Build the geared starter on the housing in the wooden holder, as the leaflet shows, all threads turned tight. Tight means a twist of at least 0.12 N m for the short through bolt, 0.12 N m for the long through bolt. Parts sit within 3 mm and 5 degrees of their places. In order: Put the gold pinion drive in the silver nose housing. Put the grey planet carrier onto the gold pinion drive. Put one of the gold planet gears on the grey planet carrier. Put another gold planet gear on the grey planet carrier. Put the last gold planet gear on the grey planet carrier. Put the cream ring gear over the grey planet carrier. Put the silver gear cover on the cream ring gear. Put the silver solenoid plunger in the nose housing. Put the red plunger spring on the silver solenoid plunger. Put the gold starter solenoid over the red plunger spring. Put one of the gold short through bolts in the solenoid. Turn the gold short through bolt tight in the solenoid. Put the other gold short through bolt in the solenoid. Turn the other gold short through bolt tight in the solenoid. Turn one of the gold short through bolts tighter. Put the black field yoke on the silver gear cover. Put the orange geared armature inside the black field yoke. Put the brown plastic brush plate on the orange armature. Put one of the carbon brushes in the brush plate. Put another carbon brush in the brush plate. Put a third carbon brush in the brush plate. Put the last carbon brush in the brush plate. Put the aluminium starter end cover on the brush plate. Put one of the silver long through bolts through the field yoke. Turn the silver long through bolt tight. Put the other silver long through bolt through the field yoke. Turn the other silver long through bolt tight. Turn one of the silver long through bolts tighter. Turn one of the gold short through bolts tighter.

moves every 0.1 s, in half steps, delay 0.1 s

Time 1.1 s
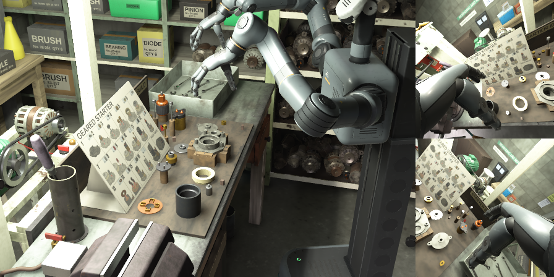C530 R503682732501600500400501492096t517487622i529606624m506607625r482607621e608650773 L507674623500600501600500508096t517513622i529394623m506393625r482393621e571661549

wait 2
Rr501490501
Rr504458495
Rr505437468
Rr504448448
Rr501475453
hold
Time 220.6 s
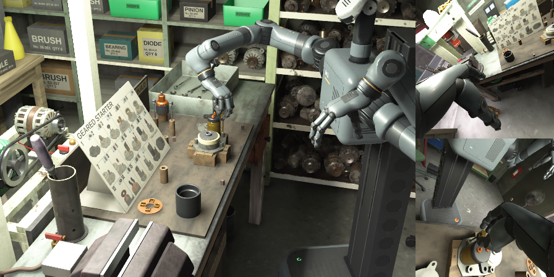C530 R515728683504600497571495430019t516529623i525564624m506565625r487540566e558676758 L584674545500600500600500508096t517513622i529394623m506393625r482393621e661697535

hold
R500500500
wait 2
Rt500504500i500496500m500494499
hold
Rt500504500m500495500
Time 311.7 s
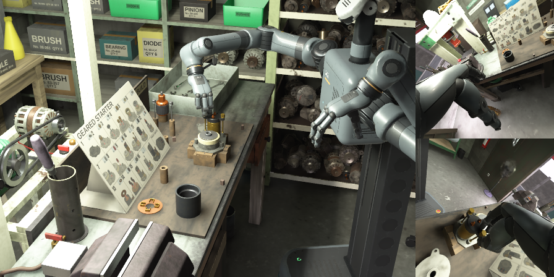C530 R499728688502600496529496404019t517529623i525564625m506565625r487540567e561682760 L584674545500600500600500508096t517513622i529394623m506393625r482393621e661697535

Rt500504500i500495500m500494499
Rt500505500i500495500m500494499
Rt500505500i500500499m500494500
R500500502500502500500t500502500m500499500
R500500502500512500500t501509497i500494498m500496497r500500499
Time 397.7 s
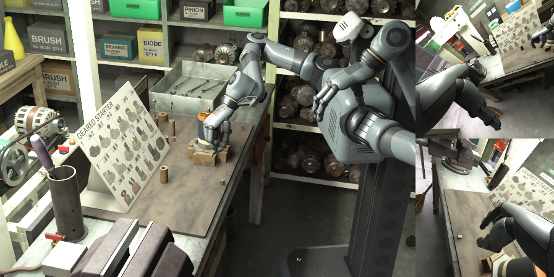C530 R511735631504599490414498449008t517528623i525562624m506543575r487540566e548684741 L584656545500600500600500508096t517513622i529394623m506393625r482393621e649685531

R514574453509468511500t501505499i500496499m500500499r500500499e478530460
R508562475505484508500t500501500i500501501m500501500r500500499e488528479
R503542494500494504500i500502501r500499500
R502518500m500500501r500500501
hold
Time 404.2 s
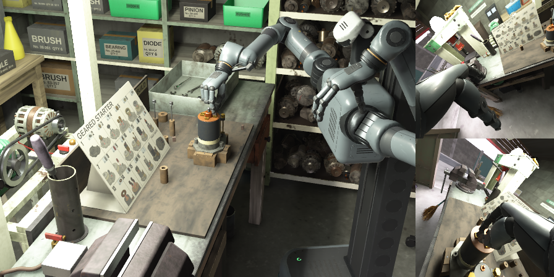C530 R507717668495596472433475430000t517535623i524556625m506545564r486543557e581677770 L584656545500600500600500508096t517513622i529394623m506393625r482393621e649685531

R499502494520500494500
R497502492523500492500
R497504490525500492500
R499506490522494494500
R499510492516488497500
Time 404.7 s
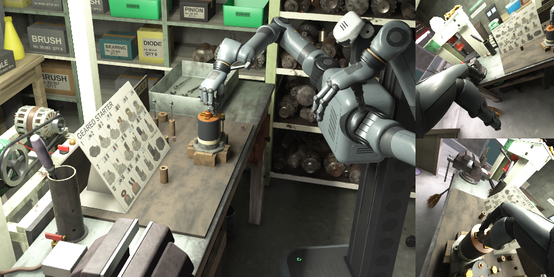C530 R507716667500599489433492426000t517535623i524555625m506545564r486543557e574676766 L584656545500600500600500508096t517513622i529394623m506393625r482393621e649685531

R498510496510490497500
hold
hold
R500506500
hold
hold
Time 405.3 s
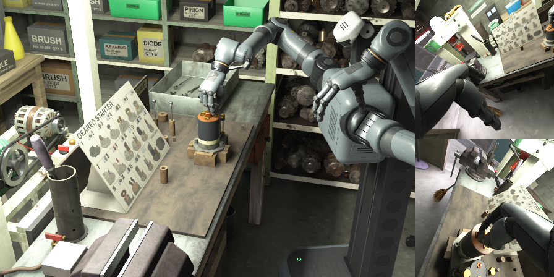C530 R506717667502600495437497422000t517535623i524555625m506545564r486543557e570676763 L584656545500600500600500508096t517513622i529394623m506393625r482393621e649685531

R500494500
R500484500498500500500
R500480504486504503500
R503484508472506507500
R505492510469506509500
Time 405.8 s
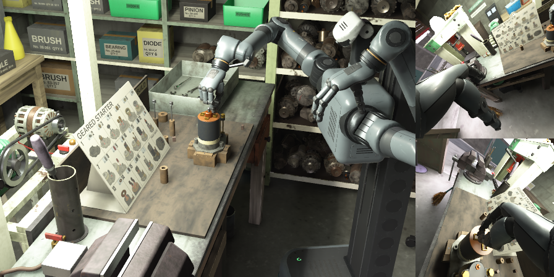C530 R506714667500599488436491424000t517535623i524555625m506545564r486543557e572675764 L584656545500600500600500508096t517513622i529394623m506393625r482393621e649685531

R505496510471506509500
R502498504482504504500
R500500500494500501500
R500500498
hold
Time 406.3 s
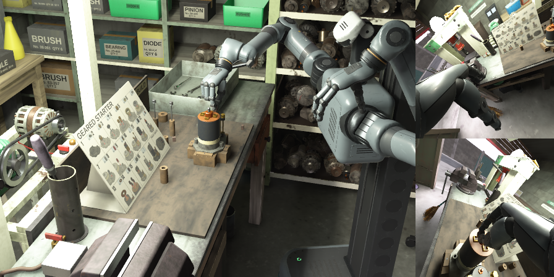C530 R507713667495596472434476429000t517535623i524555625m506545564r486543557e580677770 L584656545500600500600500508096t517513622i529394623m506393625r482393621e649685531

hold
hold
hold
hold
R498508500498494502500
R496516502494488505500
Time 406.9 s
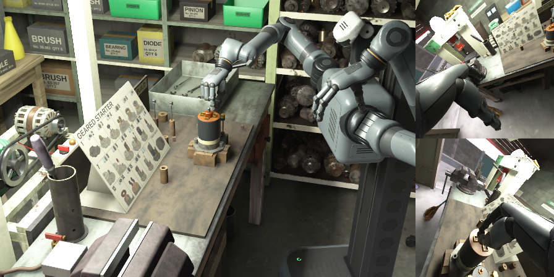C530 R507713667495596472434476428000t517535623i524555625m506545564r486543557e580677770 L584656545500600500600500508096t517513622i529394623m506393625r482393621e649685531

R496516502
R496510500t502510497
R498508500
R500508500
R500506500
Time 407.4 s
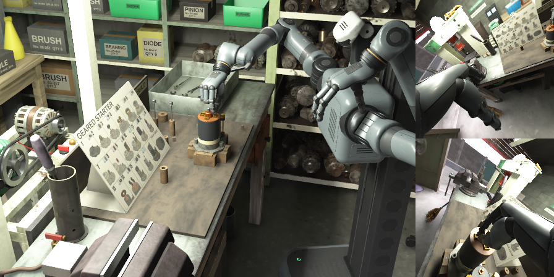C530 R506716667495595469439473426000t517535623i524555625m506545564r486543557e580678770 L584656545500600500600500508096t517513622i529394623m506393625r482393621e649685531

R498504502
R500502502
hold
R500500502
hold
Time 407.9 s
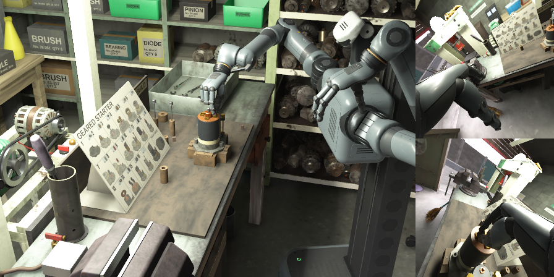C530 R506717668495595469439473426000t517535623i524555625m506545564r486543557e580679770 L584656545500600500600500508096t517513622i529394623m506393625r482393621e649685531

R500502502
hold
hold
R500502500502500500500
R498502498510500497500
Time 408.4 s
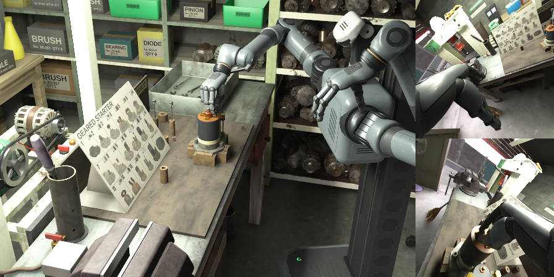C530 R507717668495595469439473426000t517535623i524555625m506545564r486543557e581679770 L584656545500600500600500508096t517513622i529394623m506393625r482393621e649685531

R497502494518500494500
R499502492524500494500e470488479
R497502492526498494500
R499500492522494494500
R499500494516490497500
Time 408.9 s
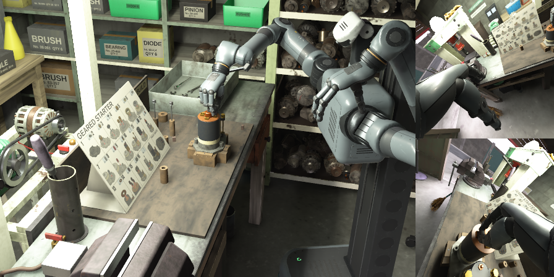C530 R506718667499599485438488422000t516535623i524555625m506545564r486543557e574677766 L584656545500600500600500508096t517513622i529394623m506393625r482393621e649685531

R500498496508492499500
hold
hold
hold
Rt501505498i499495498
Rt499500500i500499500
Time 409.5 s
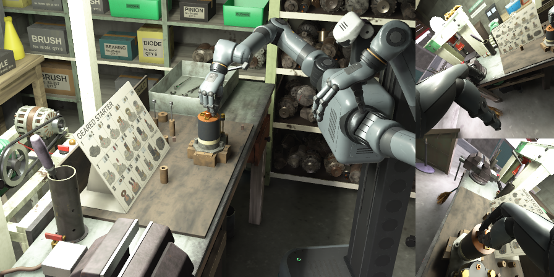C530 R506718666502600492442495419000t516535623i524555625m506545564r486543557e571676764 L584656545500600500600500508096t517513622i529394623m506393625r482393621e649685531

Rt500499500i500501500
Rt500498500i500502500
Rt501498500i500502500
Rt500497500i500503500
Rt501496500i501505500m500499504r500499504
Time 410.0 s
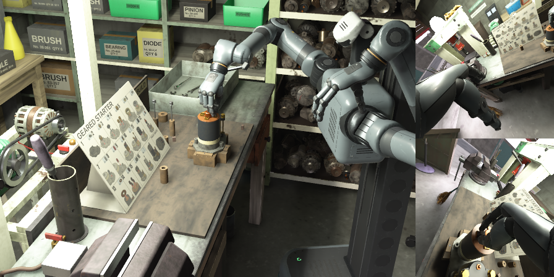C530 R506718666502600492442494419002t516533623i524558625m506545564r486543557e571676764 L584656545500600500600500508096t517513622i529394623m506393625r482393621e649685531

Rt501498500m500500506r500499505
Rt501499500m500500506r500499505
Ri500502500m500500506r500499505
R500488502i500501500m500500505r500499504
R500466502m500499504r500499504
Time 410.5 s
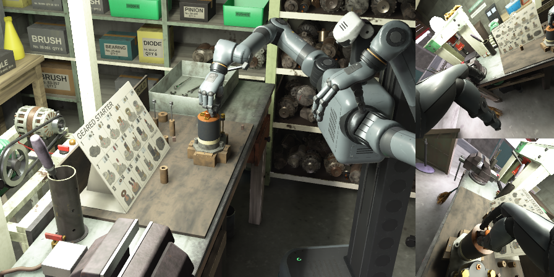C530 R506718666502600492442494419008t517530623i525563625m506544570r487542563e571676764 L584656545500600500600500508096t517513622i529394623m506393625r482393621e649685531

R507458511502490500500
R521466532504470504500
R531494553507454507500
R536532567507444507500
R541558572507438507500
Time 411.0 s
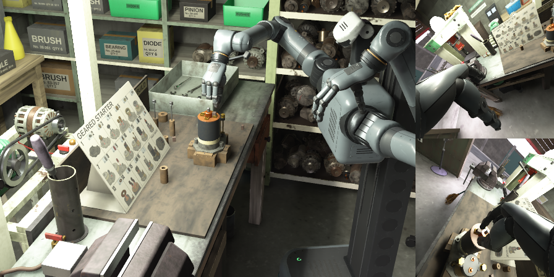C530 R510711673500600495459495409008t517530623i525563625m506543574r487541566e575676766 L584656545500600500600500508096t517513622i529394623m506393625r482393621e649685531

R541566574505436510500
R541566574503436510500
R543564574503436510500
R543566574503436512500
R541566574501436512500
